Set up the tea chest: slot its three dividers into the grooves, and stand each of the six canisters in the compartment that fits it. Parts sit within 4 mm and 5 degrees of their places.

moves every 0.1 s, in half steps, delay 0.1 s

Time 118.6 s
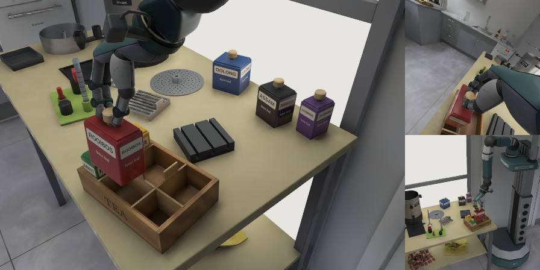C538 R466569346477595480434499575016t515529624i524559625m507561625e504432335

hold
R503506503501496496500
R504516507504494495500
R502524507502496494500t500511497i499495498m499494497
R499528504
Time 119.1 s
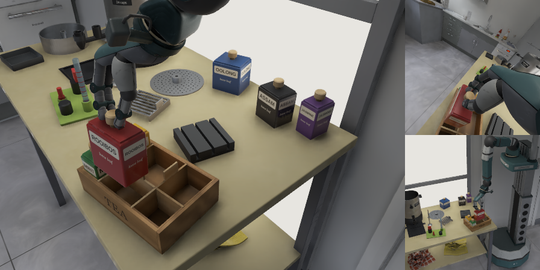C538 R467571347480596481432500574016t515529624i524559625m507561625e503434336

R500532500500500500500
R502534499
R502528501
R499520502
R500516500
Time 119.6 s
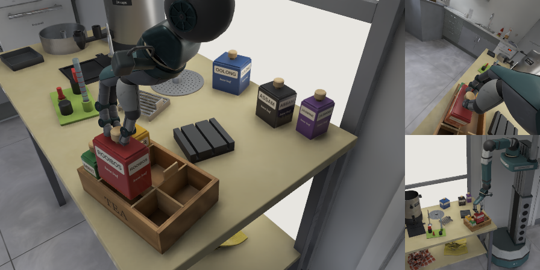C538 R466579347480596481432501573016t515529624i524559625m506561625e502441337

R500514500
R502510501
hold
hold
R500498500
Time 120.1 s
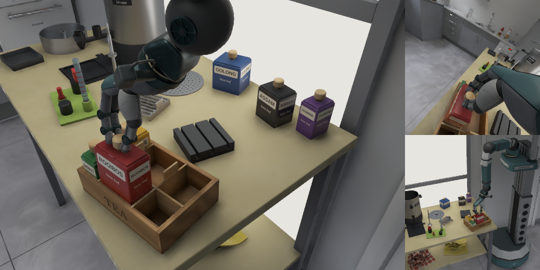C538 R467582347480596481432501573016t515529624i524559625m506561625e502444337

R500500500
R499512498
R499528496500498500500
R499540496
R499542498
